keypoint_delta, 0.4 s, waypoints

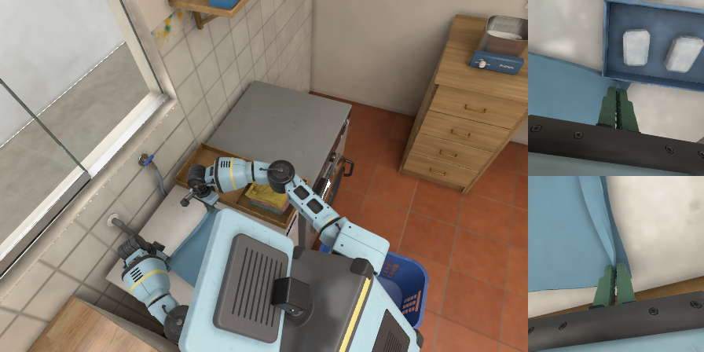R -333 1144 648, 1 100 -10, -83 6 55, 5. L -481 1143 438, 18 97 17, -83 5 56, 4. Base. Camera 2023, -8 82 57, 100 10 0

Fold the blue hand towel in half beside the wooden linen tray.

R499501500504499497496500502 L499502500495500503502500498 B500500500
